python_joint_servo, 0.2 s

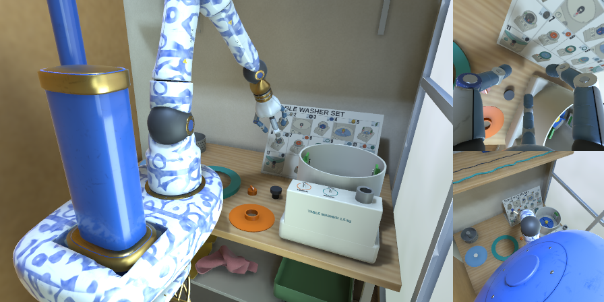R joints -8 11 -29 133 30 9 43, 481 -145 226, 47 -17 -86, -4 -98 17, 60, tips 0 -38 147, 33 19 147, -33 19 147. Torso joints 589. Base. Camera -499 -418 569, 83 40 -39, 43 -90 0
arm.servo_j([-0.143, 0.183, -0.503, 2.315, 0.524, 0.158, 0.743])
arm.gripper.move(0.060)
arm.move_thumb(0.000, -0.038, 0.147)
arm.move_index(0.033, 0.019, 0.147)
arm.move_middle(-0.033, 0.019, 0.147)
torso.move(0.589)
base.move(0.000, 0.000, 0.000)

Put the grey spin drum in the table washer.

arm.servo_j([-0.238, 0.223, -0.449, 2.300, 0.582, 0.157, 0.841])
arm.move_index(0.033, 0.019, 0.146)
base.move(0.000, 0.000, 0.001)
